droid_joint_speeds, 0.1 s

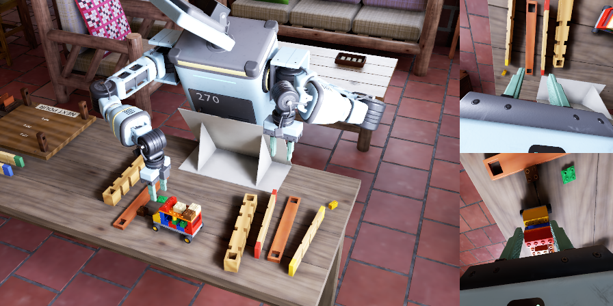R joints 110 17 -96 85 88 -84 -18, 520 -50 141, 0 -1 -100, -100 6 0, 51. L joints 110 70 -63 122 103 -110 51, 382 337 313, 0 -1 -100, -6 -100 1, 43. Torso joints 444. Base. Camera 1618 722 1244, -74 -34 -58, -40 92 -2

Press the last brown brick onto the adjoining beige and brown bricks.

[-0.23, 0.47, -0.13, 0.36, -0.28, 0.24, -0.18, 0.54, 0.00, 0.01, 0.00, 0.00, 0.00, 0.00, -0.01, 0.61, 0.000, 0.000, 0.000, 0.00]
